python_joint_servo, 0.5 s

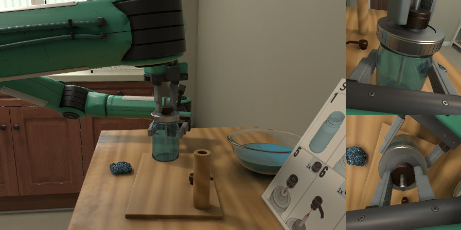R joints 97 18 -91 84 -83 91 -31, 627 -22 159, 0 0 -100, 99 13 0, 34. L joints 61 12 -58 50 136 -97 88, 626 -19 86, -61 -79 -11, -79 61 -1, 76. Torso joints 528. Base. Camera 295 -799 343, 40 89 -24, 91 -41 1
right.servo_j([1.701, 0.308, -1.596, 1.464, -1.453, 1.596, -0.544])
right.gripper.move(0.034)
left.servo_j([1.066, 0.210, -1.007, 0.880, 2.376, -1.698, 1.541])
left.gripper.move(0.076)
torso.move(0.528)
base.move(0.000, 0.000, 0.000)

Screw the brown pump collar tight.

right.servo_j([1.734, 0.306, -1.643, 1.466, -1.419, 1.562, 0.486])
right.gripper.move(0.024)
left.servo_j([1.066, 0.211, -1.008, 0.878, 2.374, -1.698, 1.538])
left.gripper.move(0.066)
